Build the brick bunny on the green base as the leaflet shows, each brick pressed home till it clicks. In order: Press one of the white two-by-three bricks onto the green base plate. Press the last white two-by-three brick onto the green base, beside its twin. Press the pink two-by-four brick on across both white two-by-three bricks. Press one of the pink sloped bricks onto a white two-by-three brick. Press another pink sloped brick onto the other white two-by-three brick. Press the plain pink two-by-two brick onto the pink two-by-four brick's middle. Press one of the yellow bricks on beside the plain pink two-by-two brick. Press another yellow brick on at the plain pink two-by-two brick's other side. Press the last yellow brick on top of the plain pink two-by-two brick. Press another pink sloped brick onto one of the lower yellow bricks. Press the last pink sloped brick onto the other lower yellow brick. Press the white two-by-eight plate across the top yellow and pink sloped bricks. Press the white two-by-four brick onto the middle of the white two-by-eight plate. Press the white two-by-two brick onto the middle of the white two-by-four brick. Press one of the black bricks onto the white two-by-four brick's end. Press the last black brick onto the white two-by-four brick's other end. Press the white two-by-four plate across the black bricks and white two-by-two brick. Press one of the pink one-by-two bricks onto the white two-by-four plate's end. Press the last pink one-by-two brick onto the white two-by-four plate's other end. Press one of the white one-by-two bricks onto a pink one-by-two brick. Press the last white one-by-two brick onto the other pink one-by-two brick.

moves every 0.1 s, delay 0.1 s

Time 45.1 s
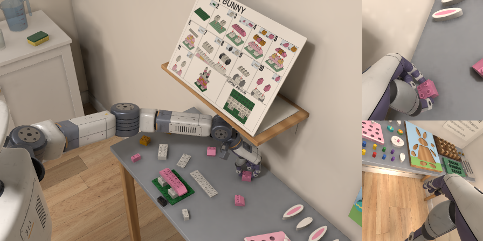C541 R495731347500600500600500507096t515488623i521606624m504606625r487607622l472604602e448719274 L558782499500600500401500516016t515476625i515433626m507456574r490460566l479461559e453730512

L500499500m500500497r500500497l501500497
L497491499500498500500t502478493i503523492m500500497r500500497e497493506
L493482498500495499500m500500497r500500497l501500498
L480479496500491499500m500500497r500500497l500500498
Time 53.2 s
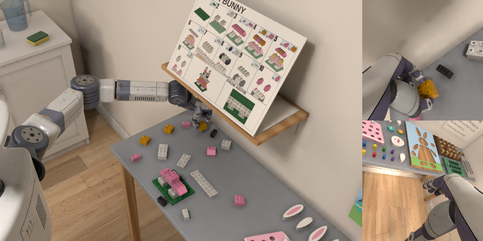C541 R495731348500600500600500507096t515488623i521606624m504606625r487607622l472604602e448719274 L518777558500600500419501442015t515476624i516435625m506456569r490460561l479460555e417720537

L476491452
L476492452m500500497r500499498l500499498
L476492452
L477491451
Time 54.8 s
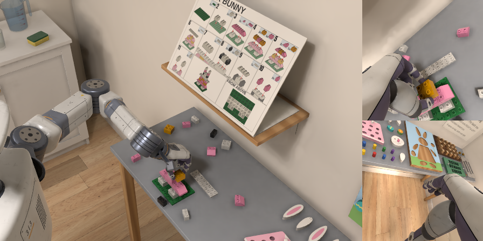C541 R495731347500600500600500507096t515488623i521606624m504606625r487607622l472604602e448719274 L498762481500600500419500441016t515476624i515435625m506455563r489457556l478458551e427722533

hold
hold
hold
L499505502499501501500
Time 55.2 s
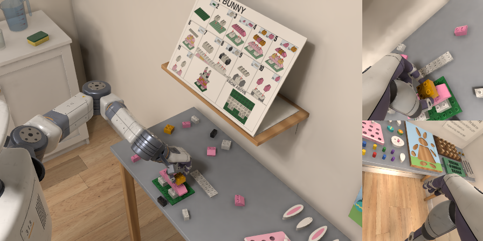C541 R495731347500600500600500507096t515488623i521606624m504606625r487607622l472604602e448719274 L498764481500600500419500441016t515476624i515435625m506455563r489457556l478458551e427723532

L499510503
L498513503
L498513502
L498510502
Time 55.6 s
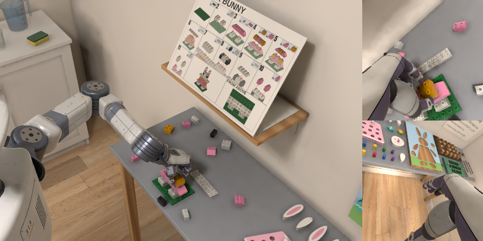C541 R495731348500600500600500507096t515488623i521606624m504606625r487607622l472604602e448719274 L498768482499600499418499442016t515476624i515435625m506455563r489457556l478458551e426723533

L500507502
L501503502t501477493
L502502502
L500501500
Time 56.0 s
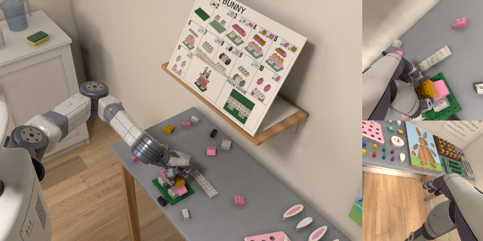C541 R495731347500600500600500507096t515488623i521606624m504606625r487607622l472604602e448719274 L498770482499600499418499442016t515476624i515436625m506455563r489457556l478458551e425724533

L498501498
L499501499
L501502501
L501507501
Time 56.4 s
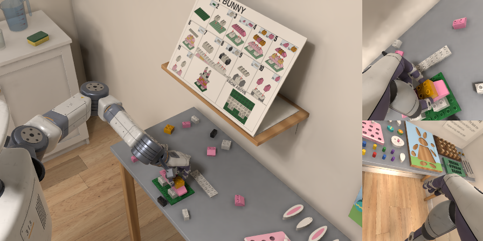C541 R495731347500600500600500507096t515488623i521606624m504606625r487607622l472604602e448719274 L498771482499600499418499442016t514476624i515435625m506455563r489457556l478458551e425724533

L500512500
hold
L500509500
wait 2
L500505500t502483496i503516495
L500501500t501494499i501506499
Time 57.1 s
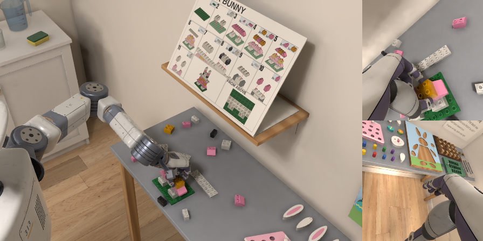C541 R495731347500600500600500507096t515488623i521606624m504606625r487607622l472604602e448719274 L498772482500600499418500442016t514476624i515435625m506455563r489457556l478458551e425725533

L500500500t500501500i500499500
L500499500t500503500i500497500
L499493501500501500500t500505500i500495500
L497486505500503500500t500517500i500481500m500501505r500502504l500501504
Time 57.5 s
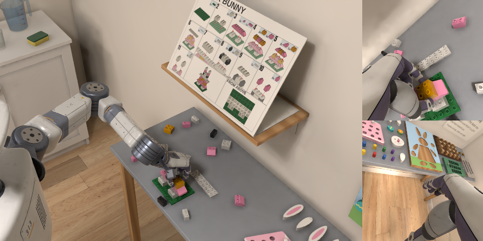C541 R495731347500600500600500507096t515488623i521606624m504606625r487607622l472604602e448719274 L498771482499600499418499442019t514478624i515433625m506455563r489457556l478458551e425725533

L490487517500508500500t501513501m500502507r500501503l500501503
L482493530500514500500t501508500i500488499m500502507r500502507l501502506
L476499542499519500500i500498500m500500506r500501504l501500503
L473502546499522500500m500500505r500500504l500500503
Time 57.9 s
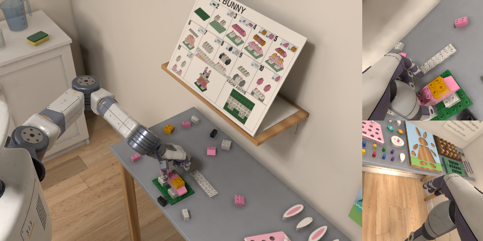C541 R495731347500600500600500507096t515488623i521606624m504606625r487607622l472604602e448719274 L494767488499600500412499452040t514491624i515415625m506457569r490458560l478460555e414719538

L473503549500524500500r500500502l500500502
L474505548500525500500r500500502
L476506546499524499500r500500502
L479506544499524499500r500500502l501500501e462476493
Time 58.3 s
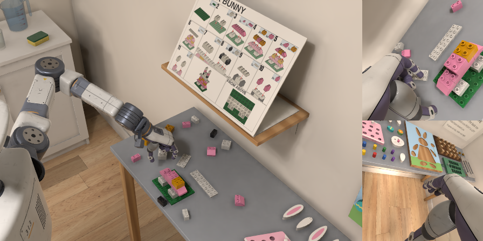C541 R495731347500600500600500507096t515488623i521606624m504606625r487607622l472604602e448719274 L482769508498600500401498483040t515491624i515416626m506457574r490459564l478460558e386704541

L481506542500522499500r500501501e471484494
L482505540500520499500
L481505540500519499500
L480506541500520500500l500501500
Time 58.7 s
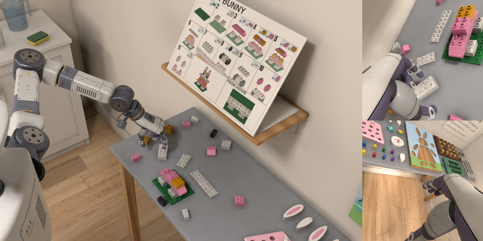C541 R495730347500600500600500507096t515488623i521606624m504606625r487607622l472604602e448719274 L473771525499600500401499514040t515491624i515416626m506457574r490460566l479460559e373695538

L480506541500520500500
L484508532500516499500
L490510519500511499500
L495507508
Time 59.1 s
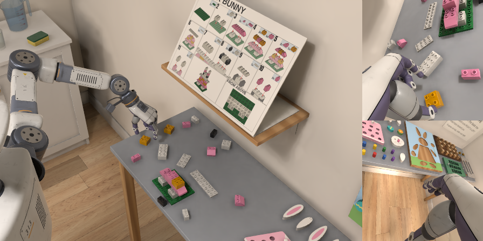C541 R495731348500600500600500507096t515488623i521606624m504606625r487607622l472604602e448719274 L465774542500600500408500539040t515491624i515416626m506457574r490460566l478461559e370697537

hold
hold
hold
L501511500501501500500t500495501i500504500
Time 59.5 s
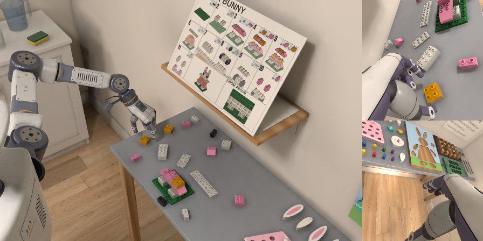C541 R495731347500600500600500507096t515488623i521606624m504606625r487607622l472604602e448719274 L464775544500600500410500543040t515491624i515416626m506457574r490460566l478461559e370698538

L501520500t500487501i500511500
L501519500t500488500i500511500
L500511500t500491500i500512500
L500505500t500490500i500513500
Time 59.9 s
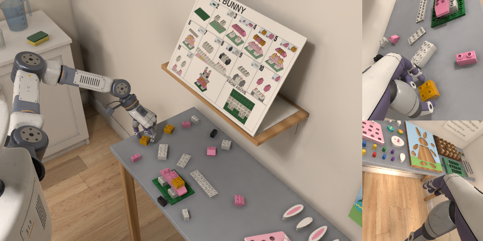C541 R495731348500600500600500507096t515488623i521606624m504606625r487607622l472604602e448719274 L464782544500600500410500544024t515480625i515426626m506457574r490460566l478461559e372699538

Lt500491500i501513500
Lt500489500i500504500
L500501500t501493498i502510497m500500499
Lt502484495i503518494m500500497r500500497l501499498
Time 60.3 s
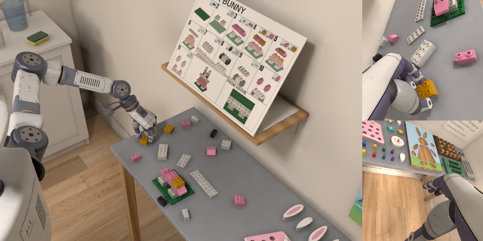C541 R495731347500600500600500507096t515488623i521606624m504606625r487607622l472604602e448719274 L464782544500600501410500544016t515475626i515433627m506457574r490460566l478461559e373699538

L500500499t502478492i504526490
L502494497500498500500i503524491m500500497r500500497l501499497
L504486492500494500500t502475492i504525491m500500497r500500497
L509481480500487500500m500500497l501500498
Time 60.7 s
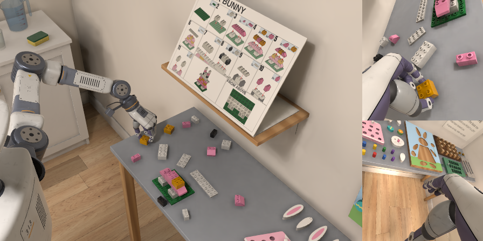C541 R495731348500600500600500507096t515488623i521606624m504606625r487607622l472604602e448719274 L465781543500600501409500542015t515476624i515435626m506457571r490460563l479460557e372699538

L514480469500480500500m500500497r500500497l500500498
L516483465500479500500
L515486466499480500500m500500497r500499497l500500498
L514488468499480500500
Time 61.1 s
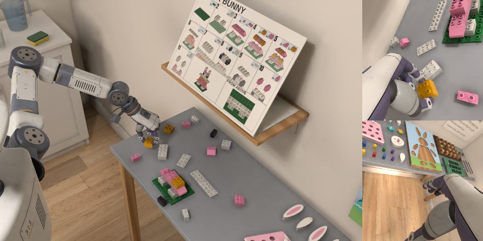C541 R495731347500600500600500507096t515488623i521606624m504606625r487607622l472604602e448719274 L470773531499600501402499517015t515475624i516435626m507457567r490460560l479460554e372693537

L514490467499479500500m500500497r500499498l500499498
L515492466500478500500
L516492466500476500500
L520488462500474499500t503476493m500499499r500499499l500499499
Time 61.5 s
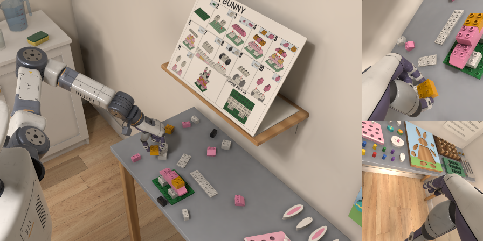C541 R495731347500600500600500507096t515488623i521606624m504606625r487607622l472604602e448719274 L476769517499600500401499488015t515475624i516435626m507457564r490459557l478459552e376695539

L522485458500472499500
L522485459500474500500
L520488465500478500500m500499499r500499499
L513496477500485500500
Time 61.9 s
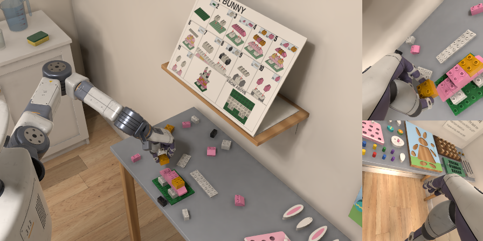C541 R495731347500600500600500507096t515488623i521606624m504606625r487607622l472604602e448719274 L485764500500600500412500452015t515475624i516435626m507456563r490458557l478458551e395709541

L506504488500492500500
L501505496500497501500
hold
hold
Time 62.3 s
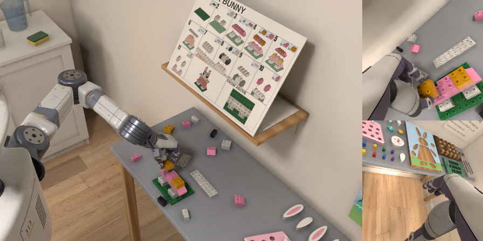C541 R495731347500600500600500507096t515488623i521606624m504606625r487607622l472604602e448719274 L488764496500600500418500443015t515475624i516435626m507455562r490458556l478458551e406717540

L500501501501500500500
L499505501501499500500
L499510500
L500513499
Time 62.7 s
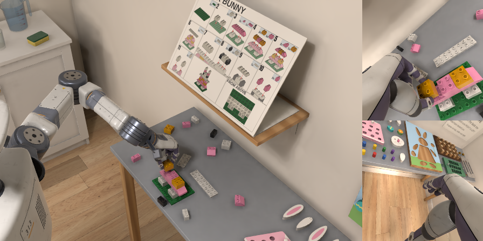C541 R495731347500600500600500507096t515488623i521606624m504606625r487607622l472604602e448719274 L488765496500600500418500442015t515475624i516435626m507455562r490458556l478458551e407717539

L501513497
L501510497
L501507499501499500500
L502504501
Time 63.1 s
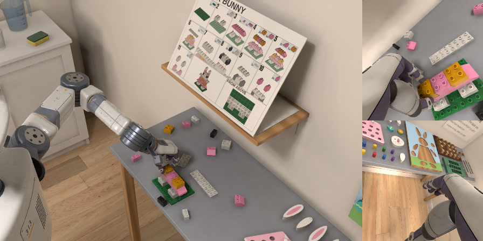C541 R495731347500600500600500507096t515488623i521606624m504606625r487607622l472604602e448719274 L488770495500600501418500442015t515475624i516435626m507455562r490458556l478458551e408719539

L502502502
L500501500
L497501499
L498501499
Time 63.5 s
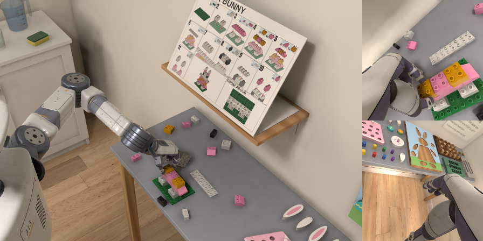C541 R495731347500600500600500507096t515488623i521606624m504606625r487607622l472604602e448719274 L488770495500600501419501442015t515475624i516435626m507455562r490458556l478458551e408720539

L501502501
L501507501
L500511501
L500511501
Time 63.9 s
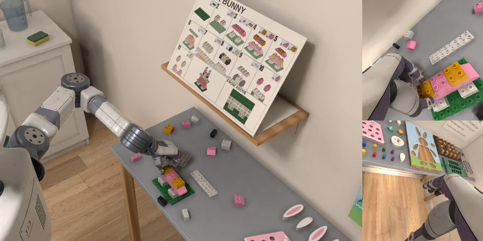C541 R495731347500600500600500507096t515488623i521606624m504606625r487607622l472604602e448719274 L488771495500600501419501442015t515475624i516435626m507455562r490458556l478458551e408720539

hold
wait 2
L500505501t502487497i502513496
L500502501t500499500i500500501
L500501501t500502500i500498500
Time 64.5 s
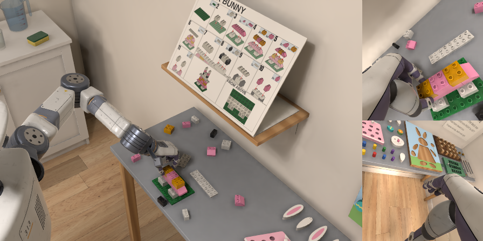C541 R495731347500600500600500507096t515488623i521606624m504606625r487607622l472604602e448719274 L488771495500600501419501442016t515475624i515435626m507455562r490458556l478458551e408720539

L500499501t500504500i500496500
L500492501500501500500t500509500i500489499m500501503r500501502l500500501
L499485504500503500500t500517499i500480499m500501506r500503503l500500503
L496485516500508500500t500511500i500485500r500502506l500501504
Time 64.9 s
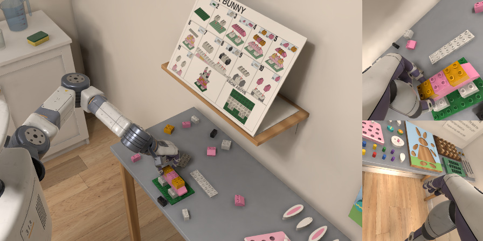C541 R495731347500600500600500507096t515488623i521606624m504606625r487607622l472604602e448719274 L488770495500600501418500442023t515480625i515430626m507455563r490458556l478458551e408720539

L494489530500513500500i500493500m500500506l501502506
L492494543499519500500m500500506r500500503
L493496550499523500500t500499500r500500502
L497500553499525500500r500500502
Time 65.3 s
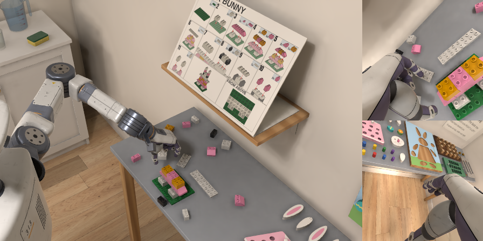C541 R495731347500600500600500507096t515488623i521606624m504606625r487607622l472604602e448719274 L486766506499600501409500458041t515492625i515415626m507456571r490460562l478460557e394709541

L502503552499526500500m500500501r500500502l500500501
L505507550500525499500r500500502
L506508547500524499500r500500502
L505509545500523500500
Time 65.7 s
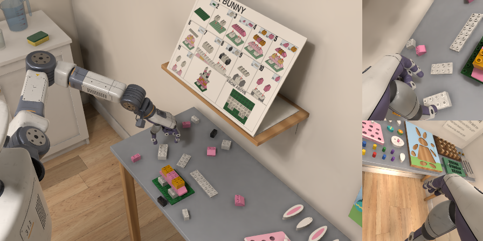C541 R495731347500600500600500507096t515488623i521606624m504606625r487607622l472604602e448719274 L486767528499600500400499492040t515491624i515415626m507456574r490460564l478460559e383699540

L504509544500523500500
L503510545500523499500
L502510546500522499500
L501510542500519500500
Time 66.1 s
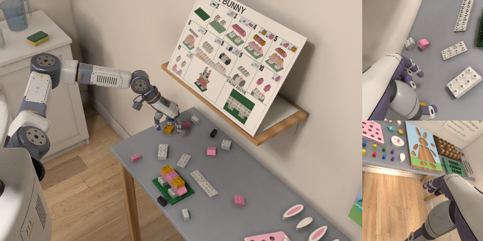C541 R495731347500600500600500507096t515488623i521606624m504606625r487607622l472604602e448719274 L487771547499600500403499524040t515491624i515415626m507456574r490460566l478460559e387703541

L500512529500514500500
L500511515500508500500
L500506506501504500500
hold
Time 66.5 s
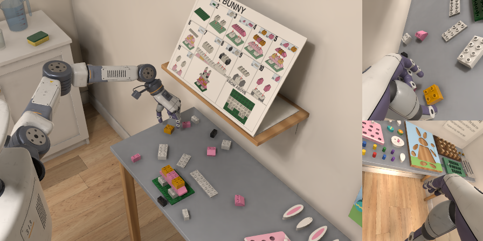C541 R495731348500600500600500507096t515488623i521606624m504606625r487607622l472604602e448719274 L487775559500600499410500543040t515491624i515415626m507456574r490460566l478460559e394709541

hold
hold
L499510501500499500500t500491500i500509500
L499518501500498500500t500489500i500511500
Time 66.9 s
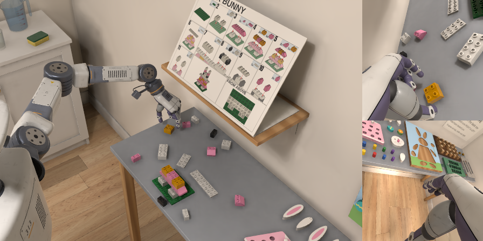C541 R495731347500600500600500507096t515488623i521606624m504606625r487607622l472604602e448719274 L487776560500600500410500545040t515491624i515416626m507456574r490460566l478460559e395710541

L500518500t500489500i500511500
L501511500t500490500i500513500
L500505500t500491500i500513500
Lt500491500i500512500
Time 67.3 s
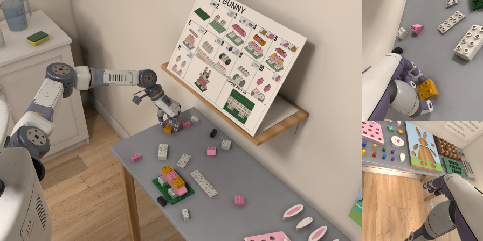C541 R495731347500600500600500507096t515488623i521606624m504606625r487607622l472604602e448719274 L487782560500600500410500543019t515477625i515431626m507456574r490460566l478460559e396711541

L500500500t500498499i500505498
L500501500t501489497i502513496m500500498r500499498l501500499
Lt502480494i504520492m500500497r500500497l501500497
L500499499t503476493i504521492
